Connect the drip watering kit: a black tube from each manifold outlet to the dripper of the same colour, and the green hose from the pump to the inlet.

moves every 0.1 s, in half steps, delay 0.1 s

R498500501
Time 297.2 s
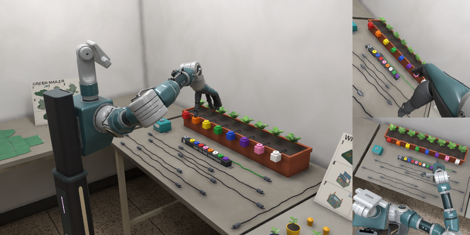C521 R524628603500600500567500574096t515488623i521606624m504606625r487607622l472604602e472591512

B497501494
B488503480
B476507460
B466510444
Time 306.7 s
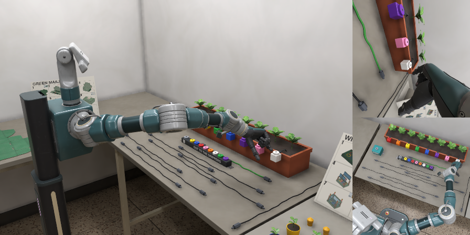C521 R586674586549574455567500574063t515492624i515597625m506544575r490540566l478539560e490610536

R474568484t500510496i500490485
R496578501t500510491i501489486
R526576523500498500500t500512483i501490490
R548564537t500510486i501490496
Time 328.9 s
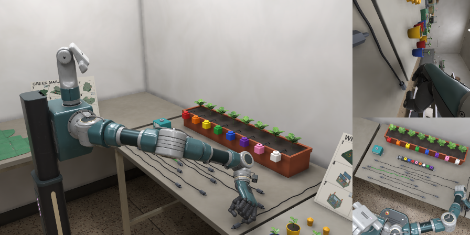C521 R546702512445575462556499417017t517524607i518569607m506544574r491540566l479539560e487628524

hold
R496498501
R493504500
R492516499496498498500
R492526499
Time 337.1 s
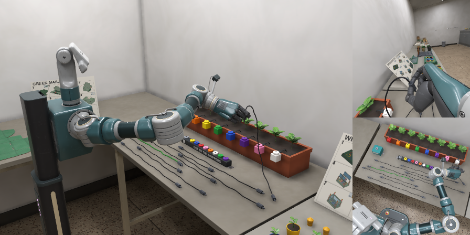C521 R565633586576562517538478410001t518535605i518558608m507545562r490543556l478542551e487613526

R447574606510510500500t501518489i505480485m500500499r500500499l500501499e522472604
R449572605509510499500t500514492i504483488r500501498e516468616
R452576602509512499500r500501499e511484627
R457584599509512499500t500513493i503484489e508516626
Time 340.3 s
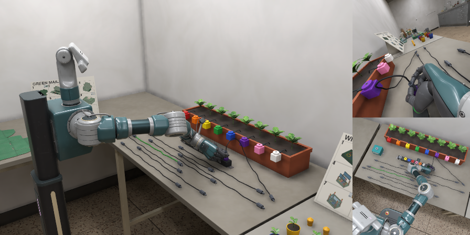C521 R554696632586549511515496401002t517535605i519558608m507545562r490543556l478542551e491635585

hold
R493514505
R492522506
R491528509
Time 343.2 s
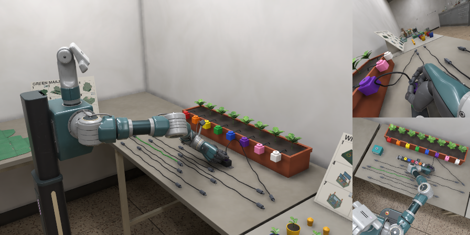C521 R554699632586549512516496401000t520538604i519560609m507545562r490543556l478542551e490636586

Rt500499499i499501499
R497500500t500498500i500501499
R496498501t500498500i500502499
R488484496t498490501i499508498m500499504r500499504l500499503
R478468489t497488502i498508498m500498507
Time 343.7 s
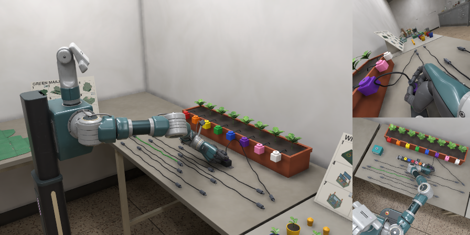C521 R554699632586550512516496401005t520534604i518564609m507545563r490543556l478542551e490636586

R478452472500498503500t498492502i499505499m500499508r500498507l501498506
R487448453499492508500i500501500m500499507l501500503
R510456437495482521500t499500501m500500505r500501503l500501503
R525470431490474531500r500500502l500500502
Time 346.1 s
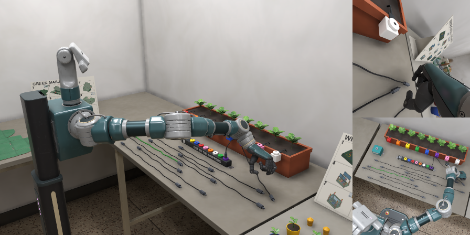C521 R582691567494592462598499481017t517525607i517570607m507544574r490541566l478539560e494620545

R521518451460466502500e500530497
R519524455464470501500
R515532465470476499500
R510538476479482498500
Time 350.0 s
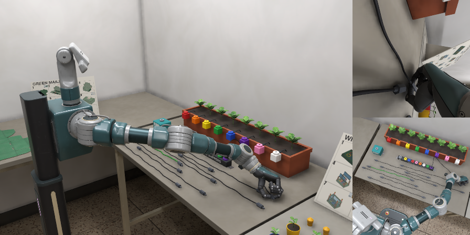C521 R589709553504574433600502508000t518536605i518558607m507544568r490540561l479540555e494637551

R496460501t501516491i504482488m500500497r500501497l500501498
Rt500511494i503486491m500500497r500501497l500501498
Rt500509495i502488493m500500497l500501498
Rm500501498r500501498l500501498
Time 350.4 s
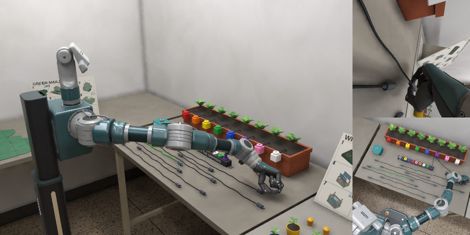C521 R589703553504574433600502508001t518535605i518558608m507544565r490541558l478541553e494633548

hold
R497494502
R494480509502502499500m500501500r500502499
R493464517504504499500
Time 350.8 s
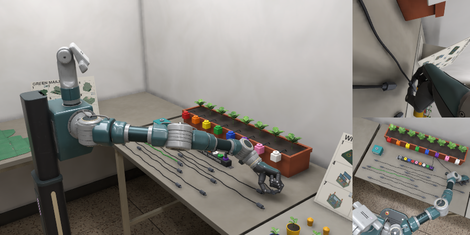C521 R589703553504574433600502508001t518535605i518558607m507545563r490542556l478542551e494633548

R490452524514510500500
R490446531527518500500
R487440541536524499500
R487436551539528497500
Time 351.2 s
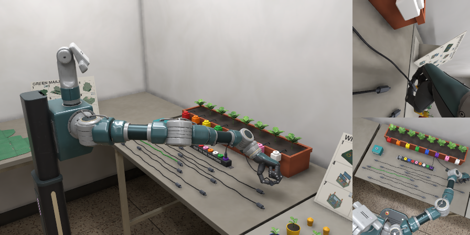C521 R588694559499582443600501499002t518535605i518558607m507545563r490544555l478542551e494628548

R484436558541528496500
R484440560541528493500
R484442560542528490500
R482446561542530490500
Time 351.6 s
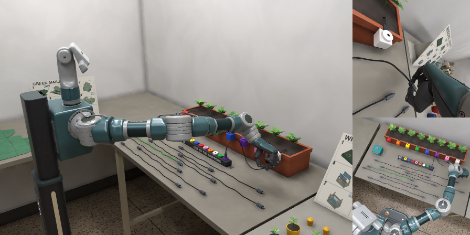C521 R586683572495595469598499480002t518535605i518558607m507545563r490544555l478542551e494623547

R482448564541530488500
R481452567538528485500
R480454568539528482500
R478458569538528481500
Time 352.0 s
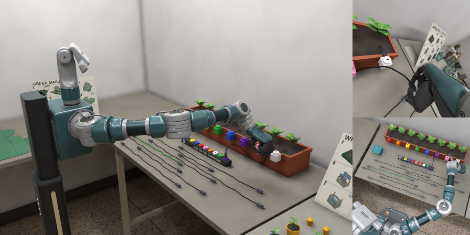C521 R583673586501600497592498460002t518535605i518558607m507545563r490544555l478542551e494619546

R476462573538528478500
R475468576537528476500
R474472577536528475500
R473476580535526473500
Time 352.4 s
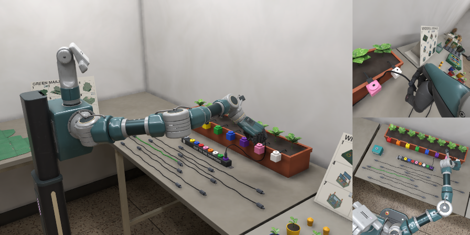C521 R580666601519596521582496442002t518535605i518558607m507545563r490544555l478542551e493617544

R470482582532526473500
R469488581531528471500t500510496i503488492
R469494581529528468500
R470498582529528465500
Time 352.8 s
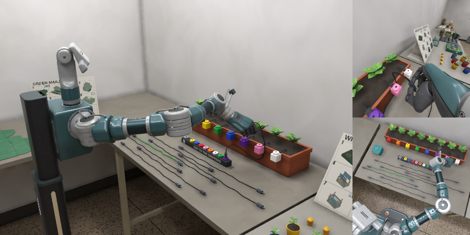C521 R576662618543584534568495427002t518534606i518558607m507545563r490544555l478542551e494618549

R471504584526526464500
R473510583526526464500e501520588
R479520578524526464500e496530598
R487526572519526465500e487530602
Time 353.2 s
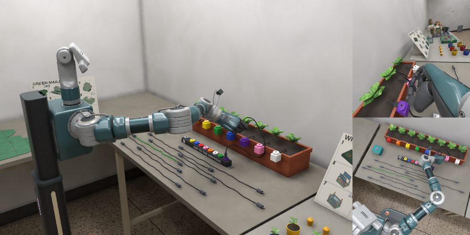C521 R573663635568563537552494415002t518534606i519558607m507545563r490544555l478542551e495621562

R495538559513520474500e483530600
R503540547509512481500e480524583
R507536527505506489500e484520558
R508524514e489514537
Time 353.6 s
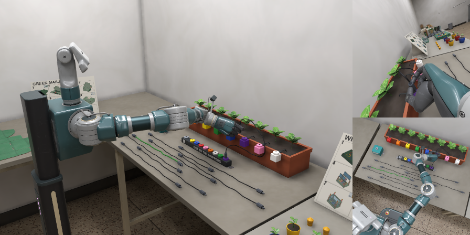C521 R574670647582547533541493409002t518534606i519558607m507545563r490544555l478542551e492627582

R505512504
hold
hold
hold
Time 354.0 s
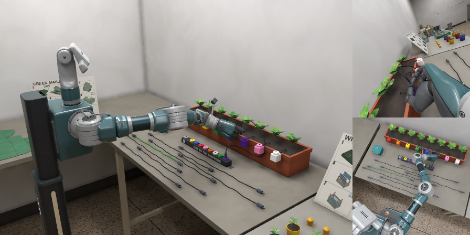C521 R575672648583546533540493409002t518534606i519558607m507545563r490544555l478542551e491628586

R503502498501500502500
R510508493501500504500
R513510491
R513508491500500503500
R509508496
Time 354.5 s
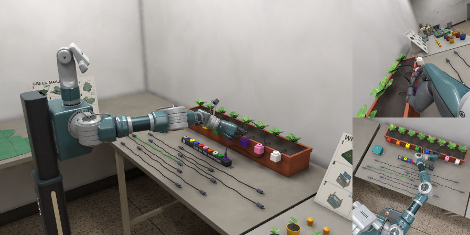C521 R577674646582548533540494409002t518534606i519558607m507545563r490544555l478542551e491629586

R505510497
R500510500
R496510501
R494510502t501512494i503487492
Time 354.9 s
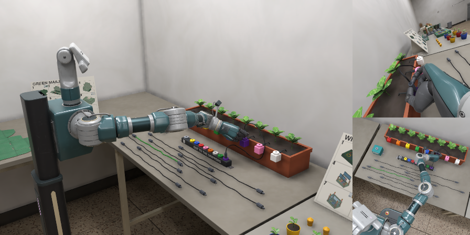C521 R579676646581548533540494409002t518534606i519558607m507545563r490544555l478542551e491630586

R495512503t501515492i503485490
R496512505t501518490i504482488
Rt502520489i505480486
Rt502522487i505478484
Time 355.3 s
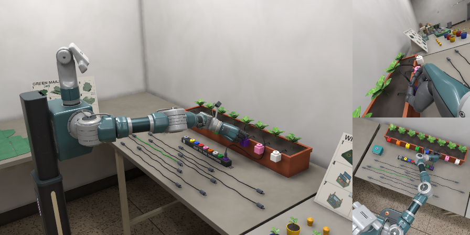C521 R579677646582548533540494409002t518534605i519558607m507545563r490544555l478542551e490631587

Rt503524485i506476481
hold
hold
R490512507i506476481
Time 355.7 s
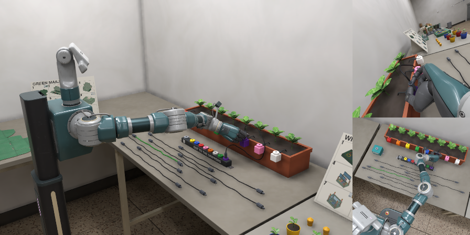C521 R579677646582548532540494409001t519535605i518558607m507545563r490544555l478542551e490632587

R490520510
R489526512
R488530514
R488534514t501522487
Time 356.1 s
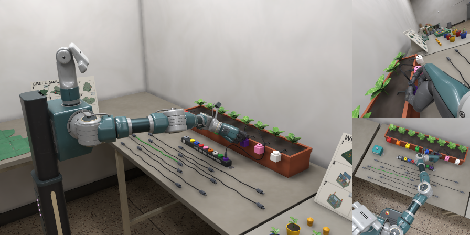C521 R579678646582547532540494408001t520536605i519559607m507545563r490544555l478542551e490632588

R488536514t501522485i505475482
R488532514
hold
hold
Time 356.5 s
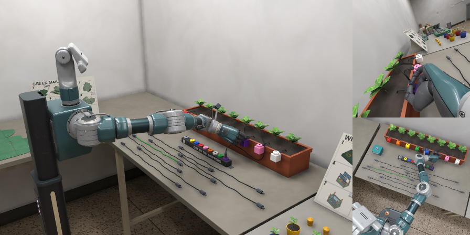C521 R579679646582547532539493408000t521538604i519560608m507545563r490544555l478542551e489634589

hold
R491520509
R492512506502498503500
R494502502
R494496499
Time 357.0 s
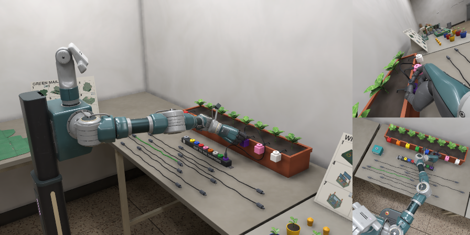C521 R579680647582548532540493408000t521538604i519560608m507545563r490544555l478542551e490634589

R494496499
hold
hold
Rt500511494i502485492
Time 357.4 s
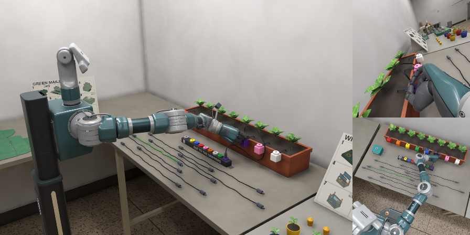C521 R579679647581548533540494409000t520538604i519560608m507545563r490544555l478542551e490633587

Rt500500499i500499500
Rt500499500i499501500
R497498502t499499499
Rt499499500i499501499
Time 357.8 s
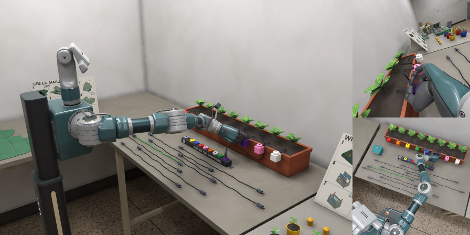C521 R578679646581548533540495409002t520536604i520561609m507545563r490544555l478542551e490632587

R494498499t500498501i499502499
R485486493t499491502i498508499m500499504r500498504l501499503
R477470482t498489502i498508499m500498507r500499503l500499503
R471456462498496504500t498492501m500498507r500498506l501498506
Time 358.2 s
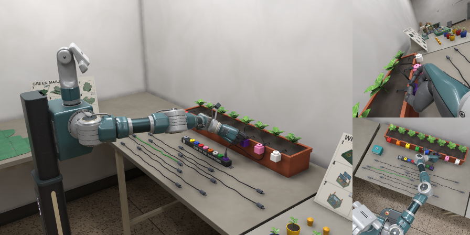C521 R577679646581548533540495409007t520533605i518565608m507545563r490543556l478542551e491632586

R471456442494490509500i499501500m500499507r500499503l500499503
R481470428489480520500t499499500i500499500r500497504l500500503
R496488425484472529500m500501503r500498503l500500502
R508500431478466535500m500501502r500499503
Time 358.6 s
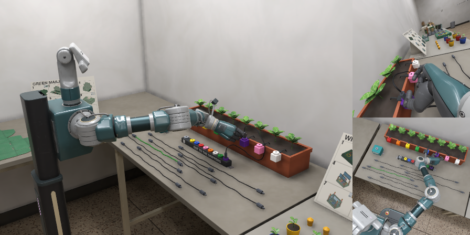C521 R572672636575555537547494412016t518525606i517570608m507543572r490541561l478540556e494623570

R512508440475464534500
R512512448473464531500r500500502l500500501
R515514448472464530500r500500502
R515512448471464528500r500501501
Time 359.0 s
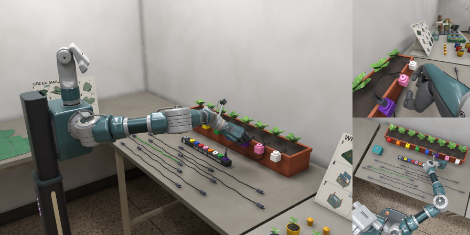C521 R573674623550576541567495426017t517525606i517569608m507544574r490539565l478540558e494618552

R515512445468464525500r500501501l501499501
R511514446466464521500
R510516444463464521500
R508514445462464519500
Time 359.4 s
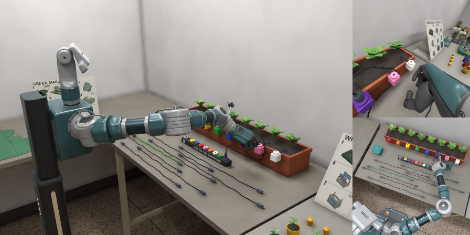C521 R576678612525591533584496446017t517525606i517569608m507544574r490540566l479539559e493616545

R508514448463464516500
R506514447462464515500
R505516445459464512500
R504514446460464509500
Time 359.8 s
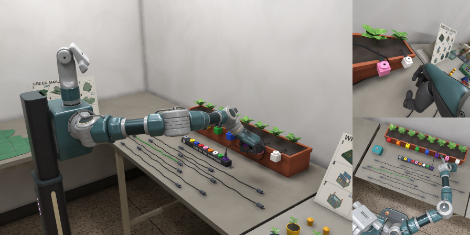C521 R577682601507599512595497470017t517525606i517569608m507544574r490540566l479539559e493616543

R502514447460464506500e499494498
R502514447459464504500e498496497
R502516447458464500500e499510488
R499518447459464497500e499522478
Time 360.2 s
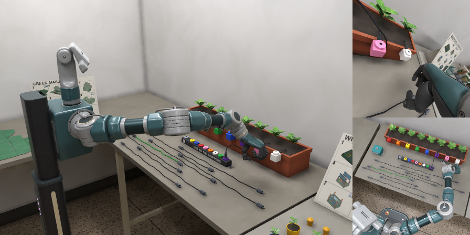C521 R578685588501599486600498495017t517525606i517569608m507544574r490540566l479539559e492615542

R498520448461464496500
R497524451461464493500e496522473
R499526454461464490500e496524473
R499532457463466489500
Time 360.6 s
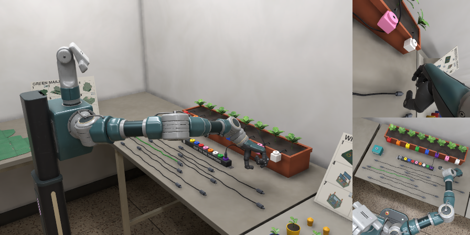C521 R578689577510591460598499521017t517525606i517569608m507544574r490540566l479539559e491618536

R498534462465468488500
R496538471472472488500
R497540478479478491500
R497536485488488494500
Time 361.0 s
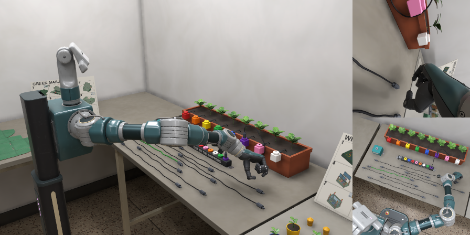C521 R579695569527578443590500543017t517525606i517569608m507544574r490540566l479539559e490622532

R497530492
R499516498
R498504501
hold
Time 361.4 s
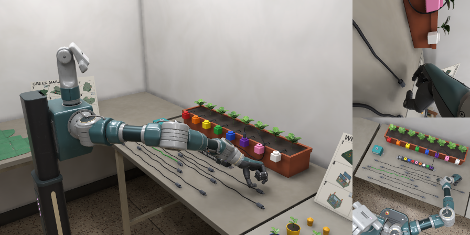C521 R579702566532574441588500547017t517525606i517569608m507544574r490540566l479539559e490624532

R496498501
hold
R497506500
R500518500500498500500
R500530500
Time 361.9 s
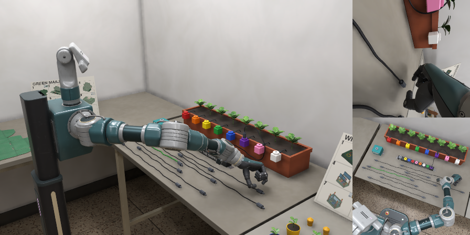C521 R579703566532574441588500547017t517525606i517569608m507544574r490540566l479539559e490625532

R501532502500498500500
R498530501500498500500
R498522501
R496514501
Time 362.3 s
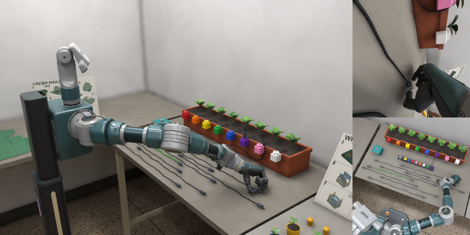C521 R580709566533574441587500549017t517525606i517569608m507544574r490540566l479539559e491628534

hold
hold
R500502500t500502500i500497500
Rt501504500i501495500
R499502498
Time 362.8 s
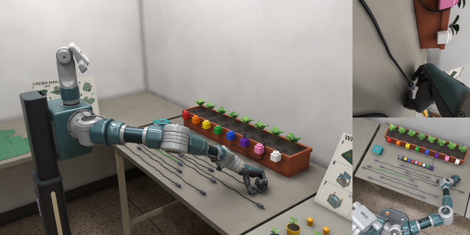C521 R580710566533574441587500549016t517525606i517569607m507544574r490540566l479539559e491629534

Rt501503501i501495501
R496502498i500496501
Rt500502500i500495500
Rt500502500i500495500
